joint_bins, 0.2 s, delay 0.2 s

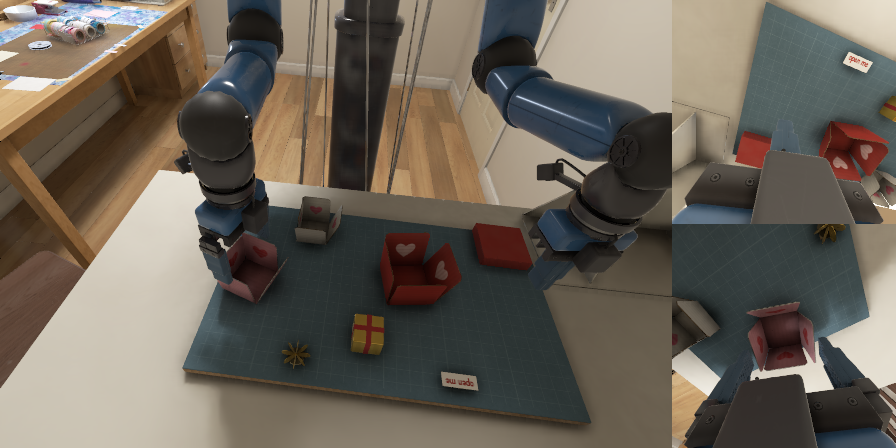R joints -8 16 83 0 -99 -64, 532 -150 107, 1 -1 -100, 95 -30 1, 94. L joints 11 18 87 0 -105 -1, 534 306 141, 0 0 -100, 17 -98 0, 0. Torso joints 788. Base. Camera 849 10 537, -68 -3 -73, -12 99 6

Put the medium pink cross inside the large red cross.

128 128 125 128 130 128 254 128 128 128 128 128 128 0 128 128 128 128
